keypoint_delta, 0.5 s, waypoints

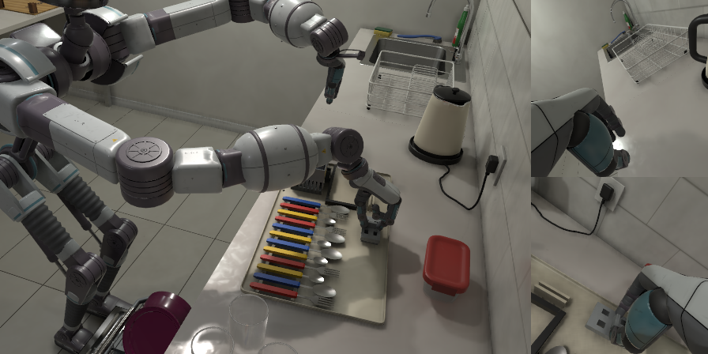R 331 758 944, 1 100 1, 97 -1 -26, 9, tips 21 36 153, 24 76 155, 8 54 88. L 257 623 1426, 0 100 0, -27 0 -96, 25, tips 21 -36 153, 30 -81 155, 5 -81 155. Base. Camera 1699, 4 56 83, 100 -7 0

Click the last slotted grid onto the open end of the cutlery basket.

R496480511506500495490500501t502514497i502487496m500501494 L500500501502500504499500495t500500500i500500500m500500500 B500500500
